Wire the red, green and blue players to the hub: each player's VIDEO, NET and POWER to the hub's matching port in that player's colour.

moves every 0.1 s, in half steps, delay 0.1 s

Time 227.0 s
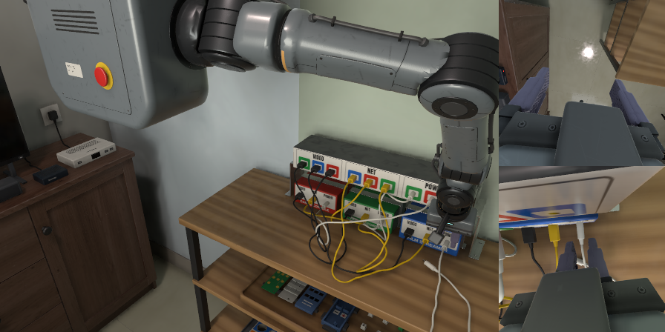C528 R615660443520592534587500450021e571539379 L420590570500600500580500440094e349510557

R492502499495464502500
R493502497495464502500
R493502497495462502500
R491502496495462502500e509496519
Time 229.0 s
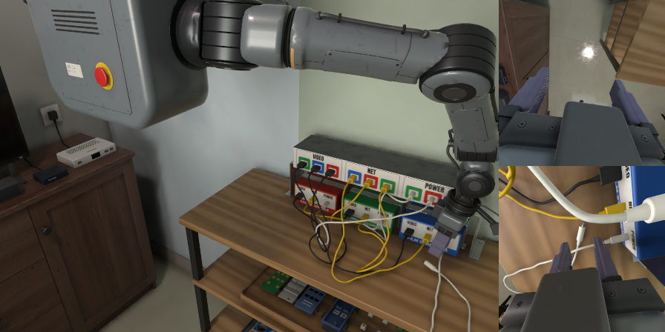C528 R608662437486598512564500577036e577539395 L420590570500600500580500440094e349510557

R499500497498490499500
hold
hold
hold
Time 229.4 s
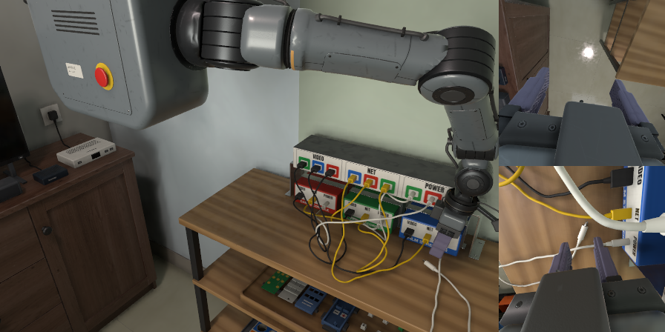C528 R608662437486599510556500583036e577540395 L420590570500600500580500440094e349510557

hold
R490518508501498498500
R482538516499496497500
R485552513
R495552506499500497500
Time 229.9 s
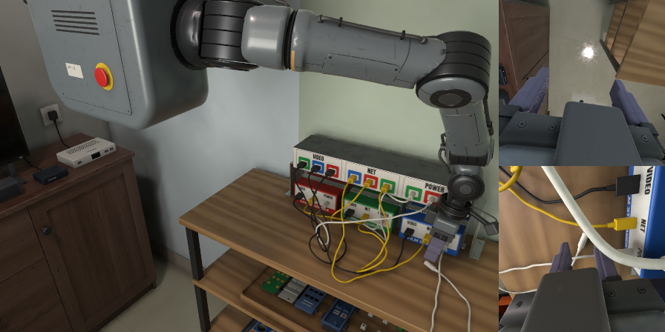C528 R605667439487599509554500584036e577542397 L419590570500600500580500440094e349510557

R500538500496500494500
R501522498495500491500
R502512501495500491500
R500510500495500491479
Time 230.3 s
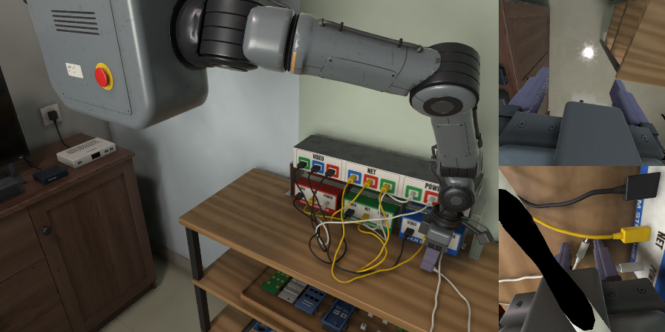C528 R605675439491599506555500584036e576547402 L420590570500600500580500440094e349510557

R499508497494500493500
R497506492495500496500
R498504490
R499502488
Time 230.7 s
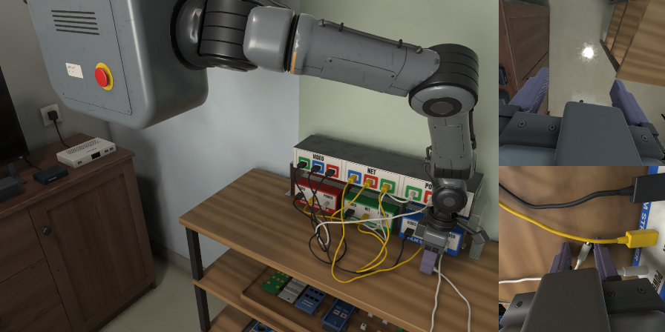C528 R605676438495600503554500584029e576547402 L420590570500600500580500440094e349510557

R501500492
R504500495
R503500497
hold
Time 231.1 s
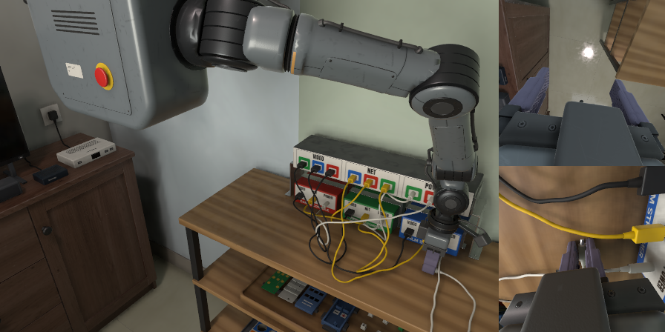C528 R605677436495600503554500584015e576547401 L420590570500600500580500440094e349510557

hold
hold
R500500500500500500493
R500500500500500500493
R500500500500500500493
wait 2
R500500500500500500494
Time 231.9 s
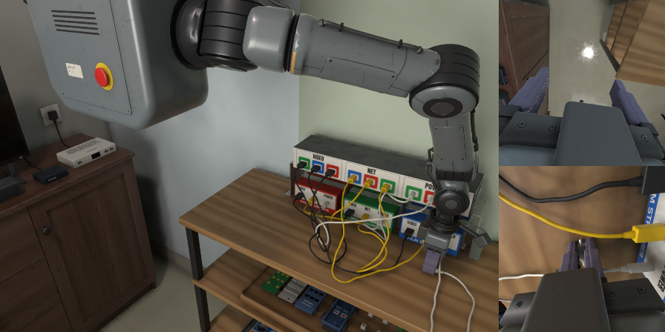C528 R605677436495600503554500584011e576547401 L420590570500600500580500440094e349510557

R498500499500502500494
R496500500500506500495
R491500500500510500500
R491500500500510500500
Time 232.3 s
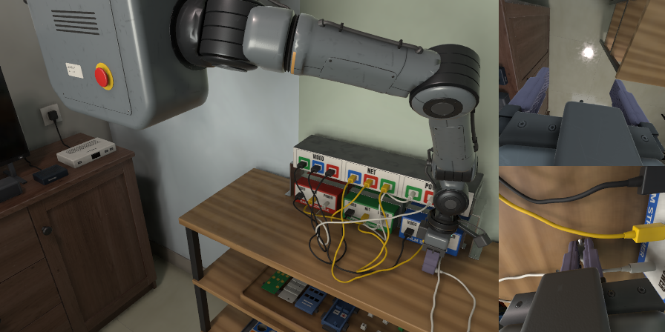C528 R605677436495600503556500583011e576547401 L420590570500600500580500440094e349510557

R492500499500508500500
R492500499500508500500
R492500499500510500500
R491500500500510500500
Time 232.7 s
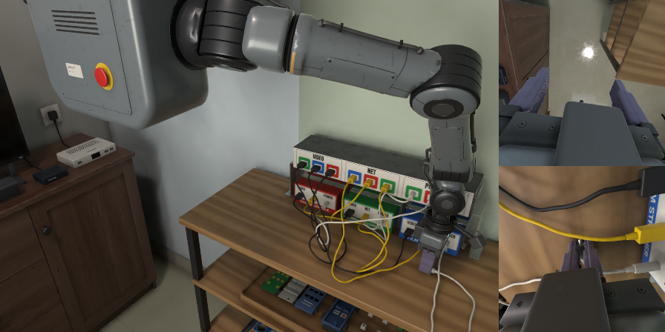C528 R603677436496600503562500579011e576547399 L420590570500600500580500440094e349510557

R494498499500506500513
hold
R500500500
hold
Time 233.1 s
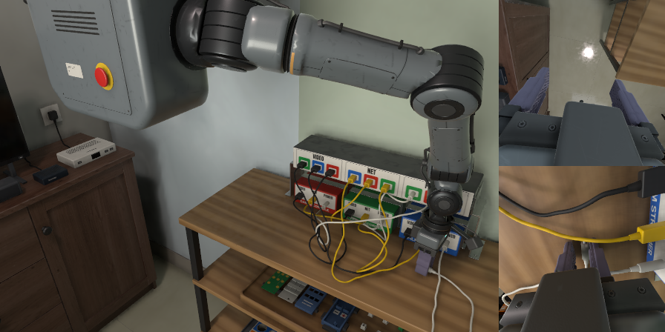C528 R601676436496600504565500576024e576547398 L420590570500600500580500440094e349510557

R501500498
R504500495
R508500493
R510502492
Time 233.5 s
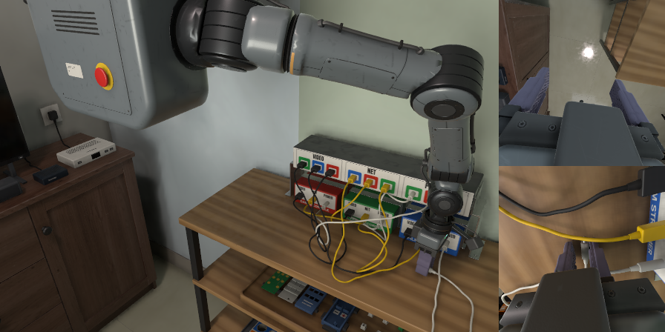C528 R602676436496600504565500576024e576547398 L420590570500600500580500440094e349510557

R508502493
hold
hold
hold
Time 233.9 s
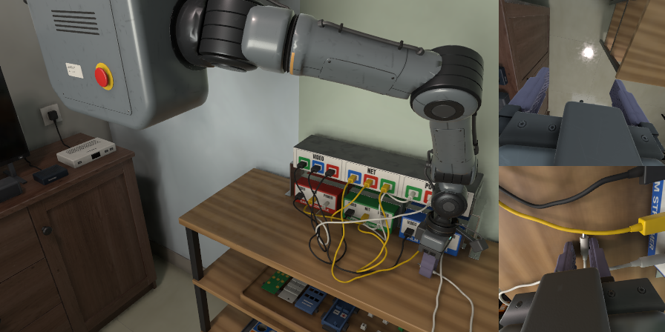C528 R603677435496600504565500576024e576547398 L420590570500600500580500440094e349510557

hold
hold
hold
R500498500501502498476
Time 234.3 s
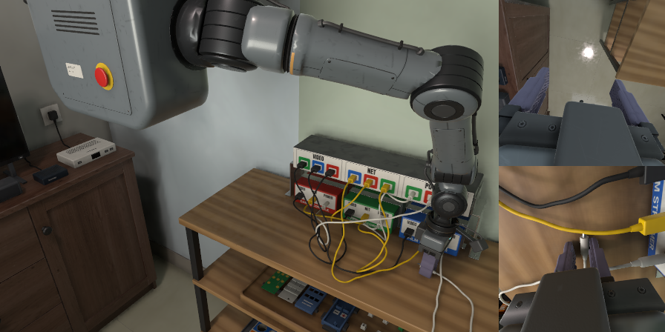C528 R603677434496600504565500576024e576547398 L420590570500600500580500440094e349510557

hold
R500500500500500500500
hold
hold
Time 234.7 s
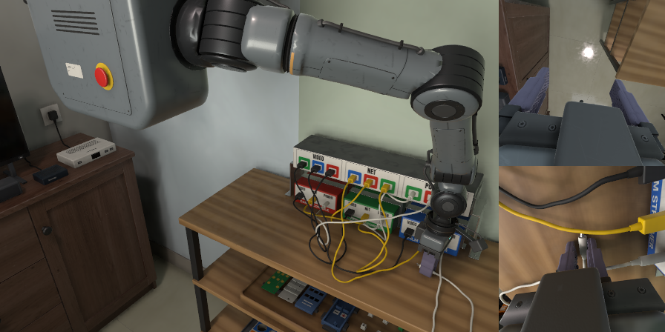C528 R603676435496600504566499575012e576547397 L420590570500600500580500440094e349510557

hold
R497494497500504500500
R492480494500508500500
R491474491500516500500
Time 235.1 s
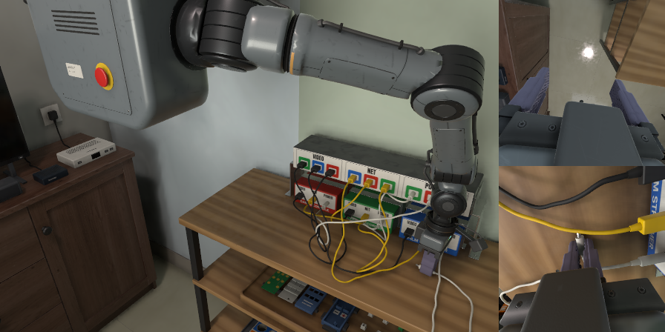C528 R603676434496600504567499575011e576547397 L420590570500600500580500440094e349510557

R493478492500524500500
R492486494500528500500
R492488494500530500500
R494488495500530500500
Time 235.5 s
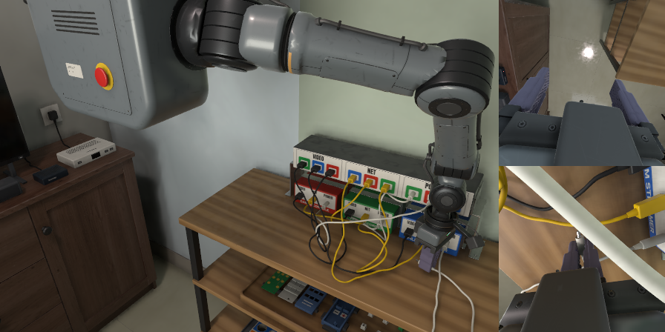C528 R601671433497600504578499563011e575544391 L420590570500600500580500440094e349510557

R496486494500530500500
R494486495499530502500
R494488493499530502500
R494486495500530500500
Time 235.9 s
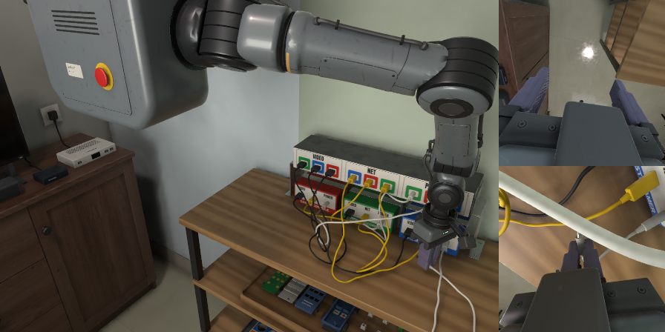C528 R600668432498600505590500543011e574542387 L420590570500600500580500440094e349510557

R495484496500530500500e499486488
R499480497500532500500
R502476501500534500500
R503474499500534500500
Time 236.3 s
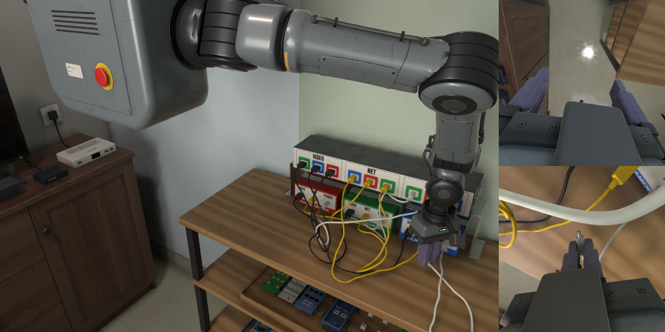C528 R599665431499600505598499521011e573540384 L420590570500600500580500440094e349510557

R504472500500534500500
R505472502500536500500
R505472502500536500500
R504472502500536500500
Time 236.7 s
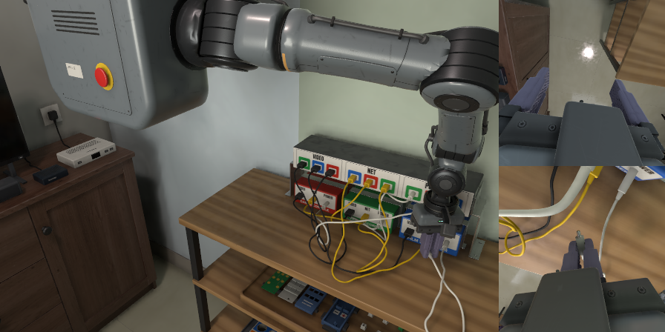C528 R600659431501600505600499494011e572537381 L420590570500600500580500440094e349510557

R506472501500536500500
R506472501500534500500
R505472502500534500500
R511466509500536500500
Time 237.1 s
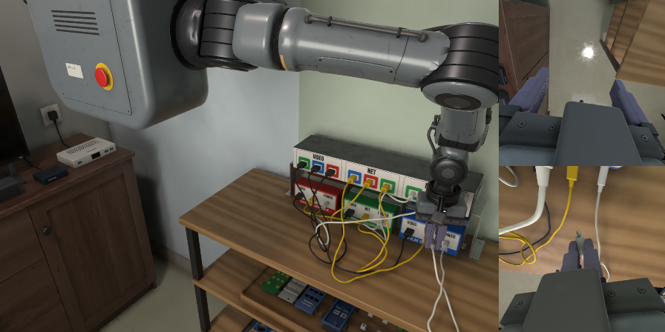C528 R601653431503600505594499467011e571535378 L420590570500600500580500440094e349510557

R523456521500534500500
R536452536500528500500
R546456549500522500500
R546470549500514500500
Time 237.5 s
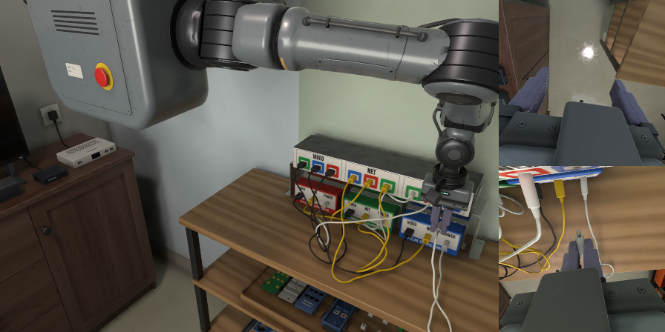C528 R606644435504600505583499445011e572534379 L420590570500600500580500440094e349510557

R538490543
R523502528
R508502512500500500500
hold
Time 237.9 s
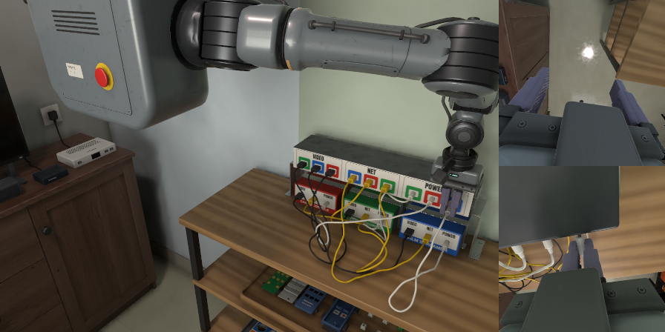C528 R614640445504600504580499440011e575535388 L420590570500600500580500440094e349510557

R501500498
hold
hold
hold
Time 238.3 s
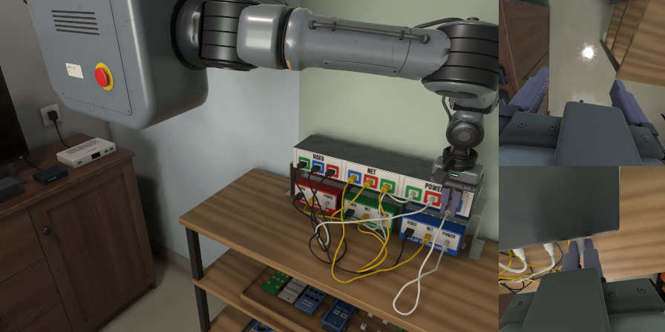C528 R614640445504600504580499440011e575536388 L420590570500600500580500440094e349510557

hold
hold
hold
hold
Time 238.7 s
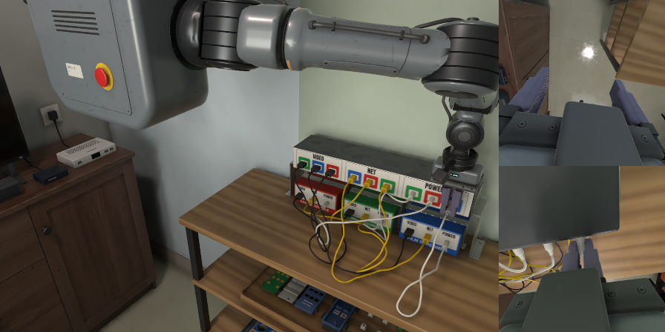C528 R614640445504600504580499440011e575536388 L420590570500600500580500440094e349510557

hold
hold
hold
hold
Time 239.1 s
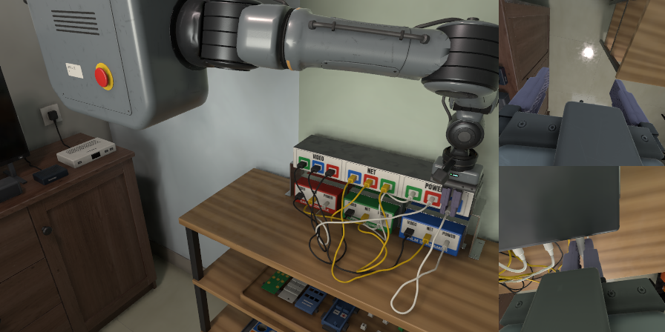C528 R614640445504600504580499440011e575536388 L420590570500600500580500440094e349510557

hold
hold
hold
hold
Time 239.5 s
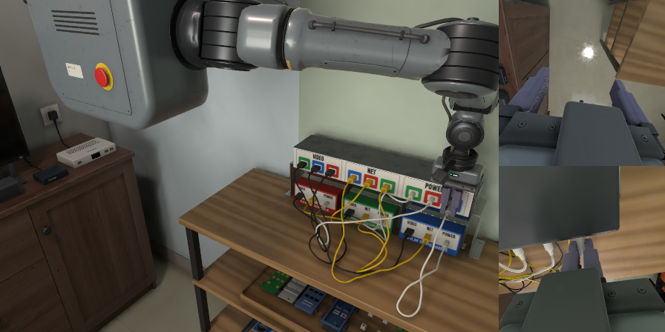C528 R614640445504600504580499440011e575536388 L420590570500600500580500440094e349510557

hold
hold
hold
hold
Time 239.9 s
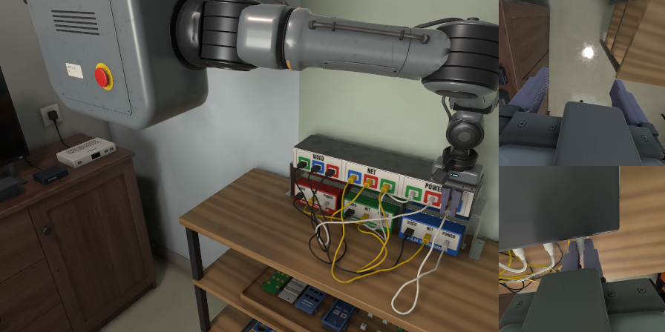C528 R614640445504600504580499440011e575536388 L420590570500600500580500440094e349510557

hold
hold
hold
R506500505e504494511
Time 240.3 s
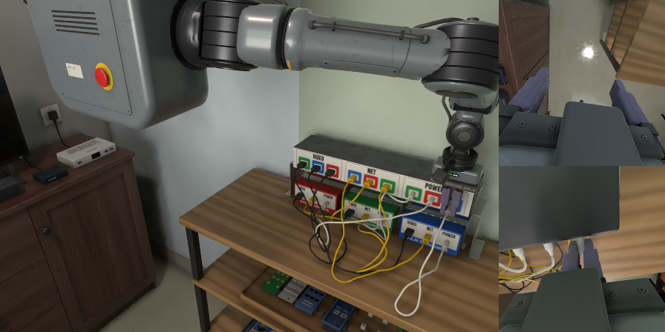C528 R614640445504600504580499440011e575536388 L420590570500600500580500440094e349510557

R510500511
R511498514
R509498513502500501500
R510496516503500499500
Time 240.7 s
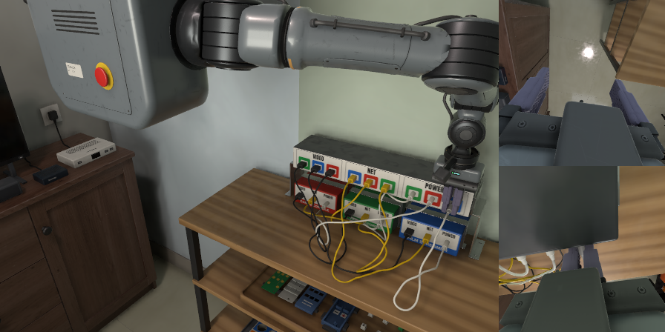C528 R616640446504600504580500440011e576535390 L420590570500600500580500440094e349510557

R513496519503500497500
R518496523504500495500
R520496524506500496500
R523494528507500494500
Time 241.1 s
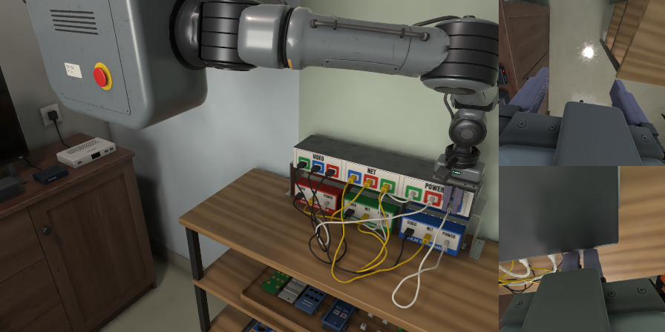C528 R616640447503600504580500440011e576535392 L419590569500600500580500440094e349510557

R524494530
R523494528
R521494527
R515496520
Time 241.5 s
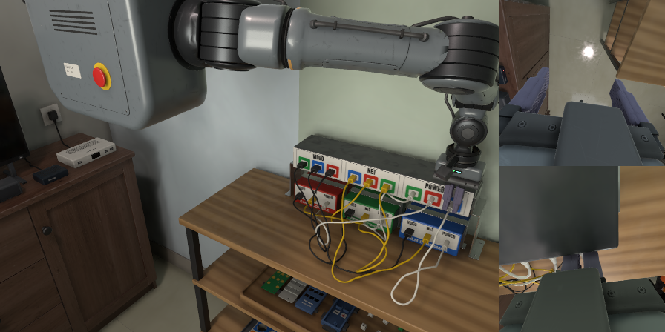C528 R617640448503600504580500440011e577536393 L419591569500600500580500440094e349510557

R510498511504502495500
R505498504501500498500
R500500500500500500500
R500500500
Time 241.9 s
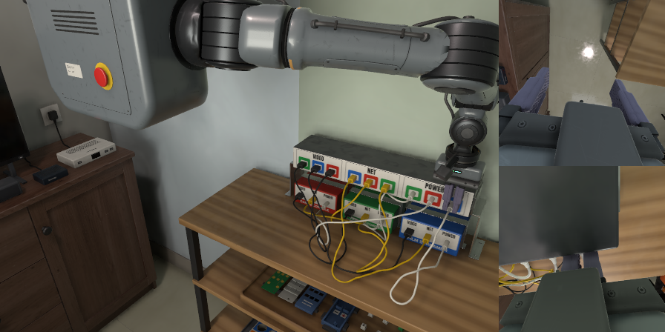C528 R617640448503600504580500440011e577536393 L419590570500600500580500440094e349510556

hold
R500500500
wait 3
R499500497
hold
R497502497
hold
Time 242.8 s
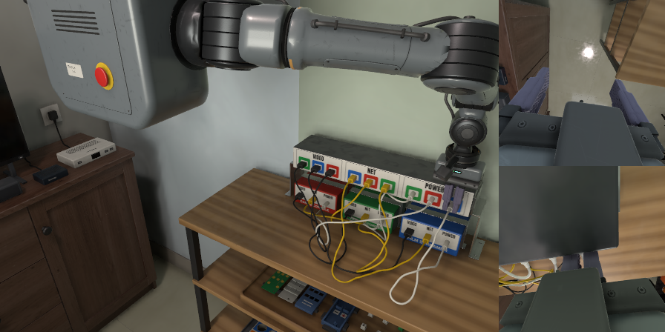C528 R617640448503600505580500440011e576536392 L420590570500600500580500440094e349510557

hold
R497502497497500501510
hold
hold
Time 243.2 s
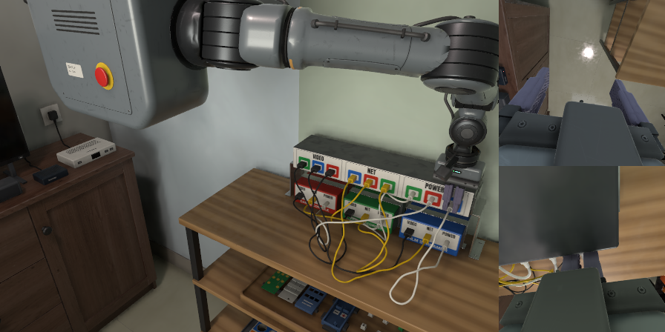C528 R617640448503600504580500440011e576536392 L420590570500600500580500440094e349510557

R497502497500500500500
hold
hold
R499486497
